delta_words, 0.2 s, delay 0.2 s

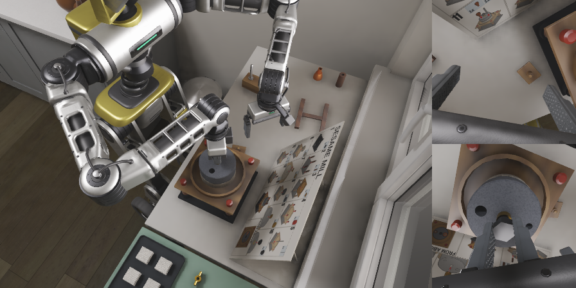R -27 832 486, 1 100 0, -9 0 100, 24. L 124 881 612, 0 100 0, -94 0 -35, 110. Base. Camera 1033, -3 85 53, 100 3 0

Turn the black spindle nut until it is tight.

R left 1 down 16 cw 38 close 23 L right 1 down 1 near 1 tipaway 0
